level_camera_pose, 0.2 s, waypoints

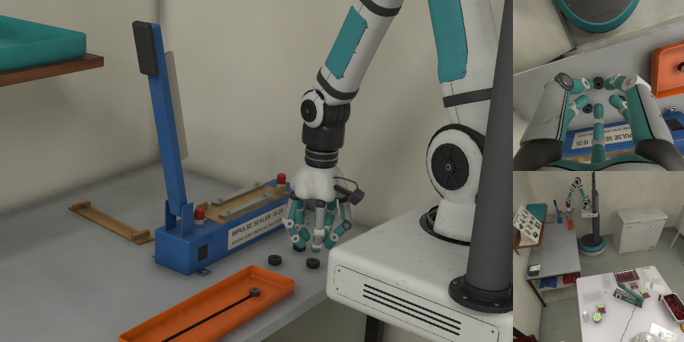R 139 639 1451, 0 100 0, -96 0 30, 35, tips 0 -26 146, 25 -8 146, 16 21 146, -15 21 146, -24 -8 146. Base. Camera 1498, 2 33 94, 100 -5 0
R535660613500600500404500530035t500500500i500500500m500500500r500500500l500500500 B500500500

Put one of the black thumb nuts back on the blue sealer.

R535666613500600500405500530035t500501500i499500500m500499500r501499500l501501500
